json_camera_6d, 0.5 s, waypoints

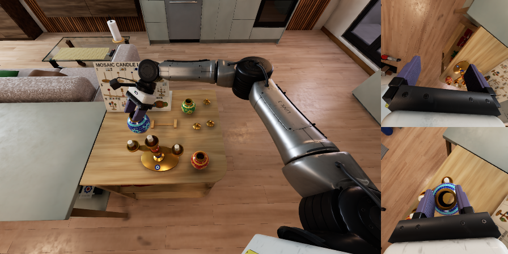R -218 -51 553, -49 81 32, -72 -58 37, 45. L -405 235 216, 0 54 84, -35 -79 51, 94. Base. Camera 754, 0 -54 -84
{"right": {"position": [-0.218, -0.051, 0.553], "rotation": [-0.491, 0.051, -0.870, -0.721, -0.584, 0.373], "gripper": 0.045}, "left": {"position": [-0.405, 0.235, 0.216], "rotation": [-0.937, 0.293, -0.188, -0.348, -0.790, 0.505], "gripper": 0.094}, "base": [0.000, 0.000, 0.000]}

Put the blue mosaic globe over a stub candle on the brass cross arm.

{"right": {"position": [-0.266, 0.000, 0.536], "rotation": [-0.491, 0.050, -0.870, -0.721, -0.584, 0.373], "gripper": 0.035}, "left": {"position": [-0.405, 0.235, 0.216], "rotation": [-0.937, 0.293, -0.188, -0.348, -0.790, 0.505], "gripper": 0.094}, "base": [0.000, 0.000, 0.000]}
